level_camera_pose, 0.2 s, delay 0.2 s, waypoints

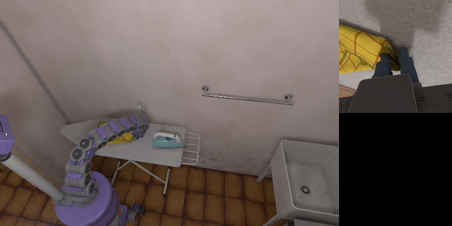R -340 1517 962, -41 91 7, 89 42 -16, 18. Base. Camera 2419, -3 78 63, 100 3 0
R415879491459591507589542484018 B500500500

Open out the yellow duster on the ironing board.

R415878491459591508589542484018
